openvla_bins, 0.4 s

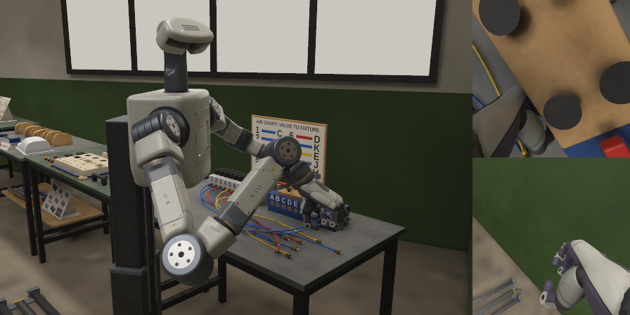R 213 179 1046, 0 97 22, 98 4 -19, 16, tips 17 25 106, 17 69 108, 6 44 74, -10 41 66, -22 40 60. L 371 279 1886, 61 72 -34, 48 -68 -56, 1, tips 16 -36 104, 18 -58 108, 7 -45 63, -11 -43 56, -22 -42 51. Base. Camera 728, 0 -97 -22

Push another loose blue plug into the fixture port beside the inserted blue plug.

128 128 128 128 128 128 43 128 128 128 128 128 128 128 128 128 128 128 128 128 128 128 125 128 125 129 130 127 0 128 128 128 128 128 128 128 128 128 128 128 128 128 128 128 128 128 128
